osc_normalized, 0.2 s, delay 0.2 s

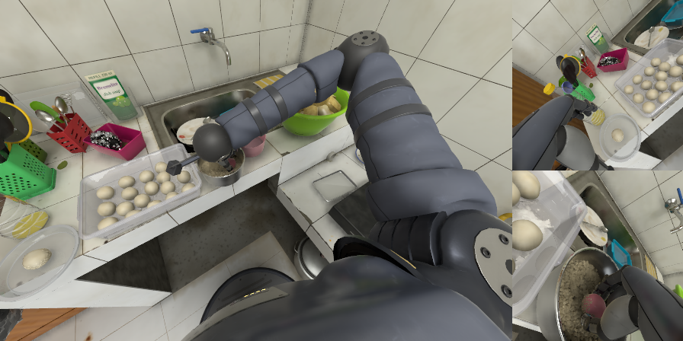R 476 -98 223, -1 -29 -96, 100 -2 0, 30, tips 21 26 125, 21 67 126, 4 75 125, -9 38 59, -21 38 54. L 322 352 423, 0 0 -100, -100 0 0, 96, tips 15 12 123, 21 -106 124, 4 -106 125, -13 -107 122, -28 -104 102. Head -24 52. Camera 119 -30 637, 56 -25 -79, -41 -91 0

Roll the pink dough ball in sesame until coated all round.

[0.009, 0.065, 0.007, 0.062, 0.000, 0.000, 0.41, 0.000, 0.000, 0.000, 0.000, 0.000, 0.000, 0.000, 0.000, 0.000, 0.000, 0.000, 0.000, 0.000, 0.000, 0.000, 0.000, 0.000, 0.000, 0.000, 0.000, 0.000, -1.00, 0.000, 0.000, 0.000, 0.000, 0.000, 0.000, 0.000, 0.000, 0.000, 0.000, 0.000, 0.000, 0.000, 0.000, 0.000, 0.000, 0.000]
